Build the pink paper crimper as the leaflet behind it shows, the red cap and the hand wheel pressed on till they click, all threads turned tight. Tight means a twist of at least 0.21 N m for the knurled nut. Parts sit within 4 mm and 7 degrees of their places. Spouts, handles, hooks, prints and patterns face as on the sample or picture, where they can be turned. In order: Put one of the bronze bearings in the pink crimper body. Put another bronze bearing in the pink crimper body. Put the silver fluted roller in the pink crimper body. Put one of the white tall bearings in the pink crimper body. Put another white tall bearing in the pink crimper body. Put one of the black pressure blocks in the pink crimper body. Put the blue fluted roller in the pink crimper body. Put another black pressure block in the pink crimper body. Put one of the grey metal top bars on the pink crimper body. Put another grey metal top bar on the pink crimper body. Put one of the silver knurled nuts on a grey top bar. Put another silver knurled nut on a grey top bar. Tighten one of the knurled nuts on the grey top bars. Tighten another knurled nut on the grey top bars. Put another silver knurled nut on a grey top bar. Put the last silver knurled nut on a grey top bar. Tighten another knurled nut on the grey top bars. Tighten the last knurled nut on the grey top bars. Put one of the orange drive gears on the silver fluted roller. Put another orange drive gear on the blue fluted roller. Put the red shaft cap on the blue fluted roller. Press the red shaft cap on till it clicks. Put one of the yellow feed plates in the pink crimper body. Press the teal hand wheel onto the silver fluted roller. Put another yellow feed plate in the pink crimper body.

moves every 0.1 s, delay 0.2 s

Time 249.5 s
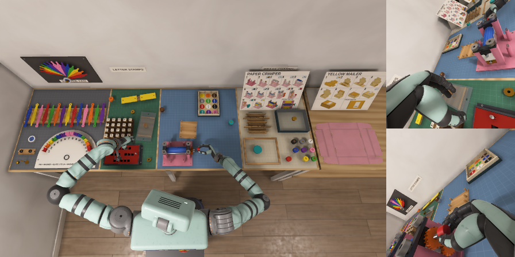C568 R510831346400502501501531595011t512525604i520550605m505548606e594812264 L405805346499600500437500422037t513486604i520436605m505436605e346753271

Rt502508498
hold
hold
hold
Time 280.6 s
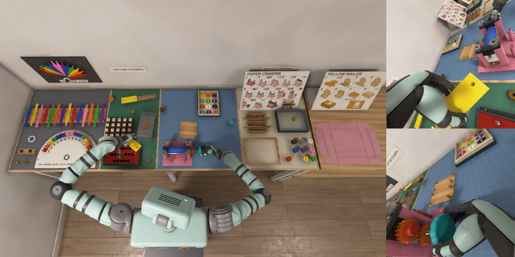C568 R513842346403520487499550586050t513506605i520570605m505569605e595807270 L407806350500600500436500424042t513489604i521434605m505434605e346757276

R498501497501500502500
R497501498
R495499498500501501500
R494498499
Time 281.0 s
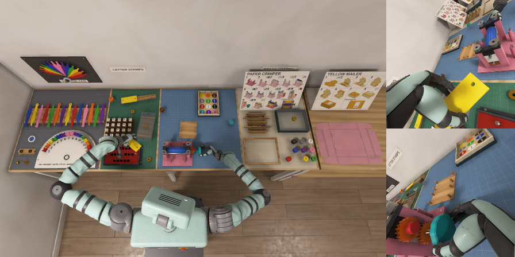C568 R512843346403519487498550587050t513506605i520570605m505569605e595808270 L407806350500600500436500424042t513489604i521434605m505434605e346757276

R494498499t501531494
R494499498
R495499499
R495498499
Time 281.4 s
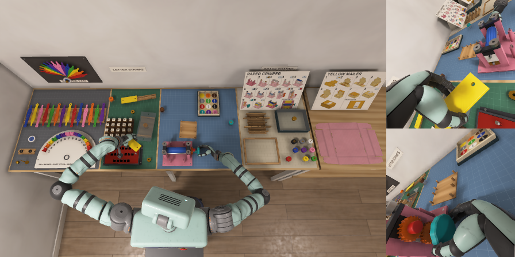C568 R510843345402518488499550587050t513506605i520570605m505569605e594808270 L407806350500600500436500424042t513489604i521434605m505434605e346757276

R494498499
R495499499 Lt500478496
hold
hold
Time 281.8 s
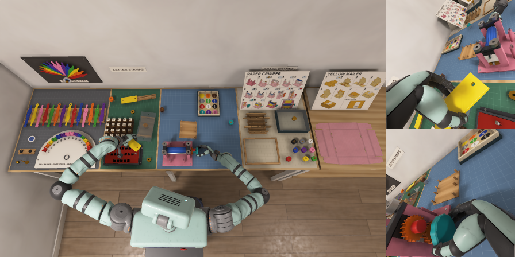C568 R507843346402518488499550587050t513506605i520570605m505569605e594808272 L407806350500600500436500424042t513489604i521434605m505434605e346757276

Rt503546485i498475495m500478493
Rt506556474i497469491m499472489
Rt506557473i497468491
R498499499t507557472i496466490m499470488
